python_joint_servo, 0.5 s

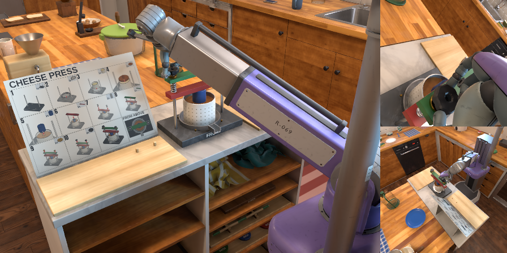R joints -29 116 173 -40 -110 74, 633 195 231, 1 1 -100, 48 -88 0, 16, tips 16 23 104, 17 74 105, 7 33 78, -9 29 71, -16 31 61. Torso joints 562. Camera -383 698 698, 76 -42 -50, -50 -87 -3
arm.servo_j([-0.501, 2.024, 0.173, -0.693, -1.923, 1.293])
arm.gripper.move(0.016)
arm.move_thumb(0.016, 0.023, 0.104)
arm.move_index(0.017, 0.074, 0.105)
arm.move_middle(0.007, 0.033, 0.078)
arm.move_ring(-0.009, 0.029, 0.071)
arm.move_little(-0.016, 0.031, 0.061)
torso.move(0.562)

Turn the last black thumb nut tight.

arm.servo_j([-0.403, 2.078, 0.109, -0.361, -1.542, 0.544])
arm.gripper.move(0.022)
arm.move_thumb(0.015, 0.018, 0.106)
arm.move_index(0.016, 0.078, 0.105)
arm.move_ring(-0.009, 0.030, 0.071)
